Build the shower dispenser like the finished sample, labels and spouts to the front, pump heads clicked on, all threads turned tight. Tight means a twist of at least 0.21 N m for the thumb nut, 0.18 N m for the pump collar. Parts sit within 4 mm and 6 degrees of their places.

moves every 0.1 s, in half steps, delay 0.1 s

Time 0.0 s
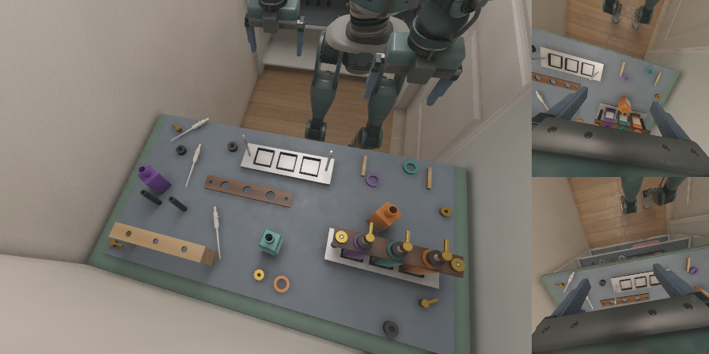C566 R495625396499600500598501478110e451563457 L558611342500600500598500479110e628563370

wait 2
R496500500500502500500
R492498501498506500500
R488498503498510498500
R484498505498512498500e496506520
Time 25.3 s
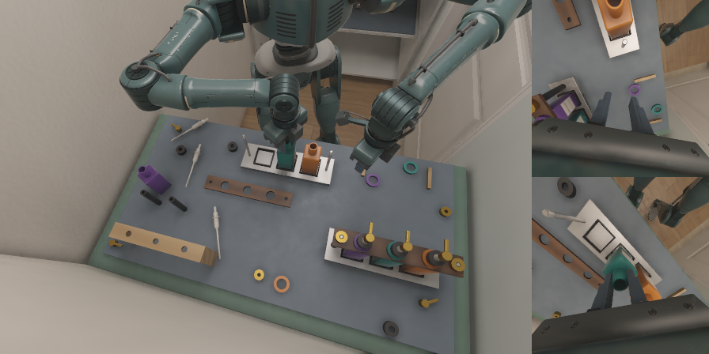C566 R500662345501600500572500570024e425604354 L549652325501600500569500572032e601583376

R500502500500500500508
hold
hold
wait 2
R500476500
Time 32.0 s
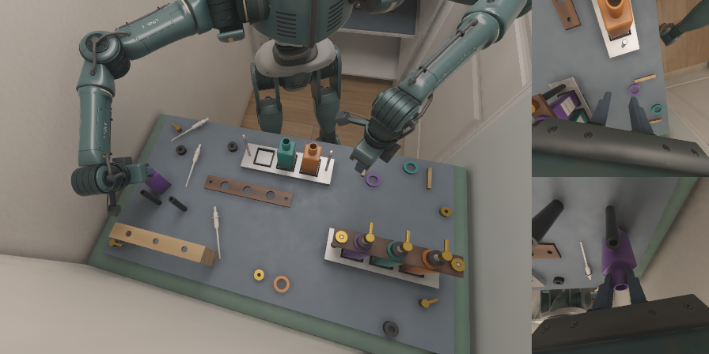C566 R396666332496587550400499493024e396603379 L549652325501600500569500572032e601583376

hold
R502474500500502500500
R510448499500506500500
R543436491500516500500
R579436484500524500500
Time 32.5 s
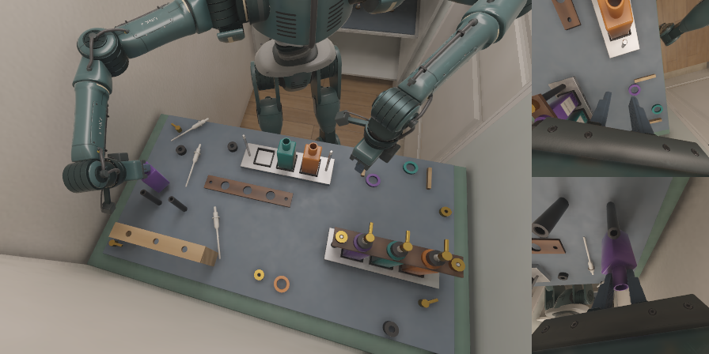C566 R400657332499587550400499500024e396601379 L549652325501600500569500572032e601583376

R602442480502528500500
R610446478502530500500e526474476
R612450483500532500500e526472474
R613452487500532498500
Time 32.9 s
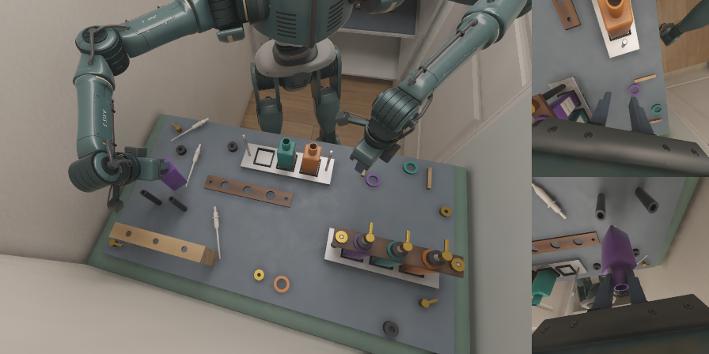C566 R424645327510587549402499522024e402596374 L549652325501600500569500572032e601583376

R612450499500532498500
R612448511500532500500
R608448526500534500500
R603448538500534500500
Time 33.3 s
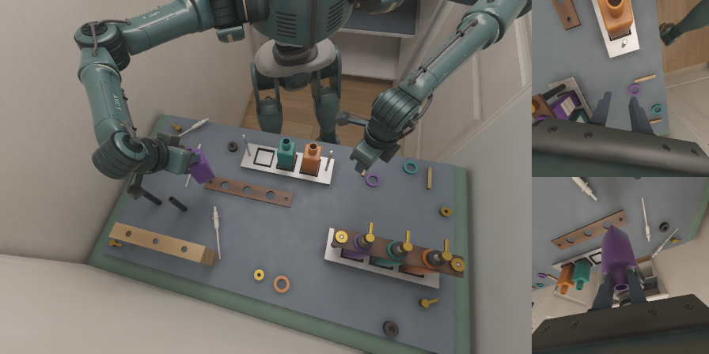C566 R449633329522587544411499545024e404592372 L549652325501600500569500572032e601583376

R596450552500532498500e491478517
R593456563500532498500e486480523
R593478569500536498500e484490523
R589506567502540498500e484498521
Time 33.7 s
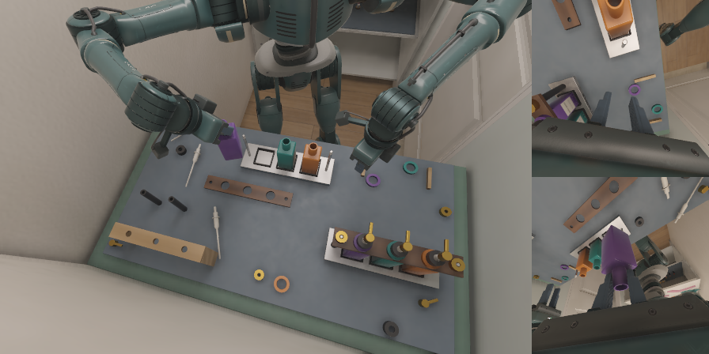C566 R470625342533587537425500566024e402588376 L549652325501600500569500572032e601583376

R572548554502540498500
R551588536500536500500
R527610516500528500500
R510610503500520498500
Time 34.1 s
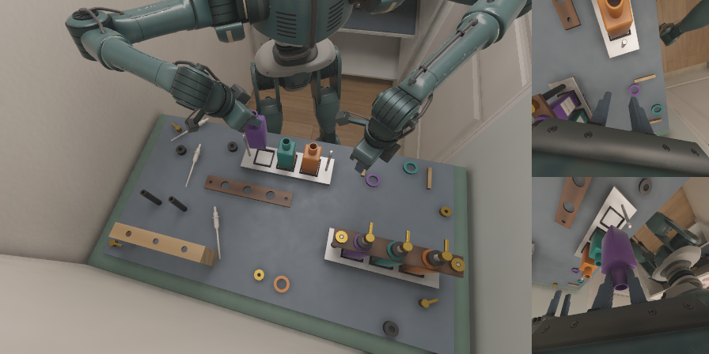C566 R482641351541587528445499583024e398592379 L549652325501600500569500572032e601583376

R502590500500514498500
R498560500498508500500
R498530500
hold
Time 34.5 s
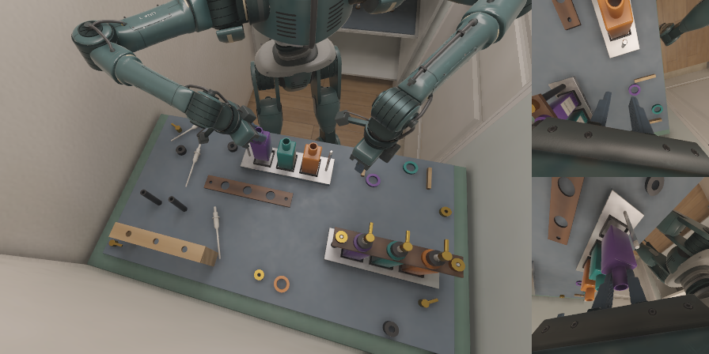C566 R482655351544587525450500587024e397597379 L549652325501600500569500572032e601583376

hold
hold
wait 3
R502510500500498500500e504492496
R502520500e504496494
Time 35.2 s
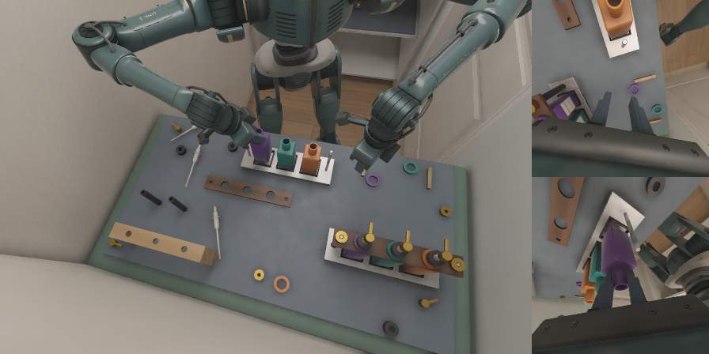C566 R483656351543587525450500587024e397597379 L549652325501600500569500572032e601583376

R502520500500498500500
R500518500
R498518500
R500516500
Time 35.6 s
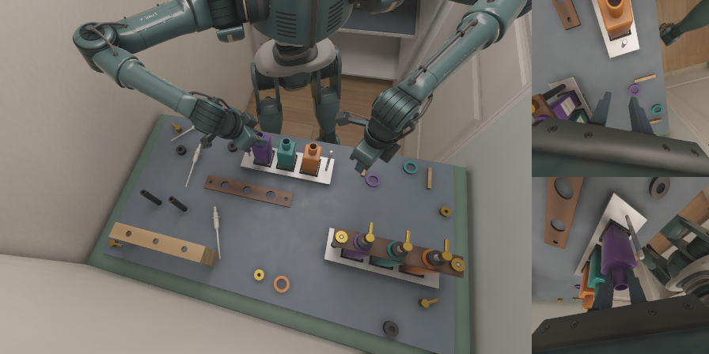C566 R483660351543587525449500586024e398598378 L549652325501600500569500572032e601583376

R500508500
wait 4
R500502500
hold
hold
R500502500500500500510
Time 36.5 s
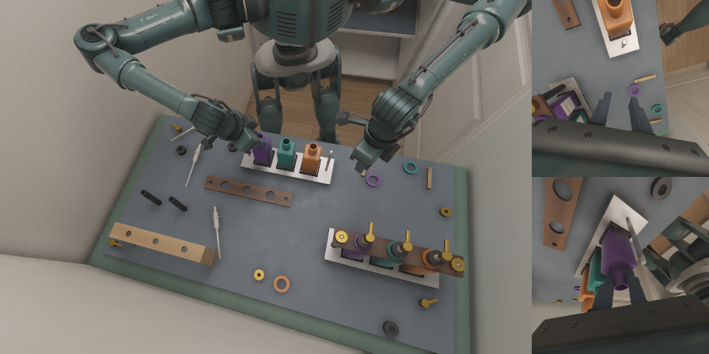C566 R483661351543587525449500586024e398598378 L549652325501600500569500572032e601583376

R500502500500500500509
hold
hold
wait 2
R500478500 L521500494
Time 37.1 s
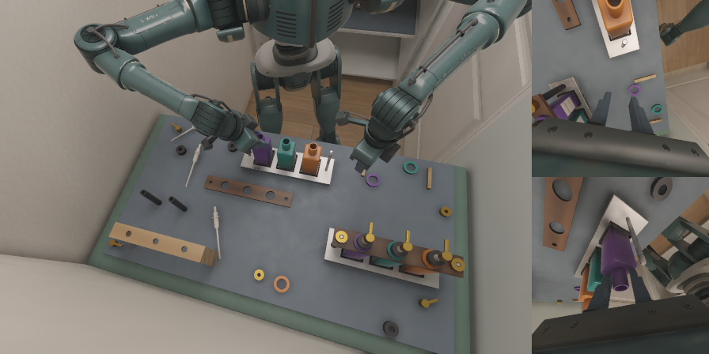C566 R483661351543587525449500586033e398598378 L549652325501600500569500572032e601583376

R496456500500498500500 L545500485
R484440495498490502500 L574500478e533504515
R467440487498482504504 L592500471e539506519
R436466473498474506500 L599498469e539510519
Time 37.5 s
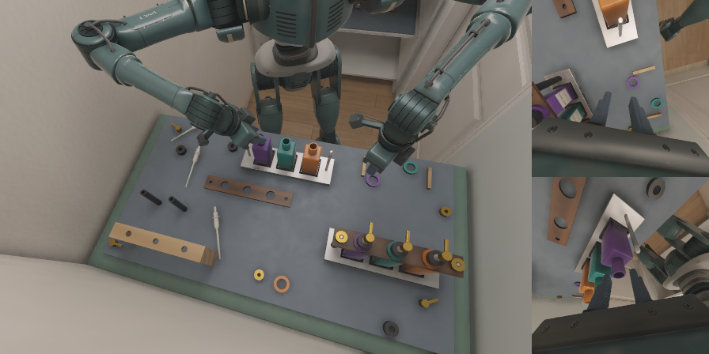C566 R480651350541587526445501583033e397595379 L561652321501600500569500572032e608584379

R405494459495466508500 L594500471e533514515
R391508454493464508500 L574500476e523512510
R389512453494464506500 L547500484e513508507
R389514455494462506500 L523500494e506502504
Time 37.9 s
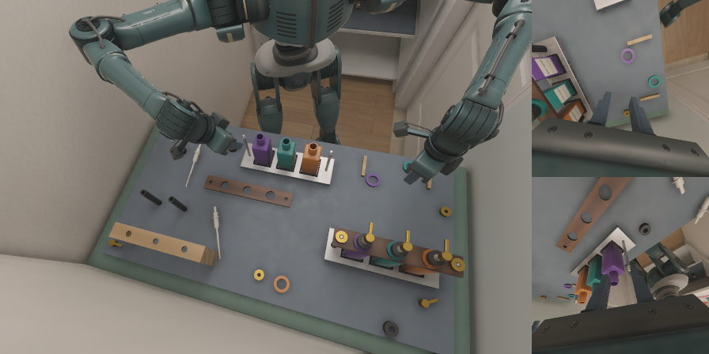C566 R460649341530590532426500567037e395597382 L580652316500600500569500572032e614587382

R387514453493462508500
R389512451491464507500 L500500500
R388512449492462505500
R387512451492462505500e507496492
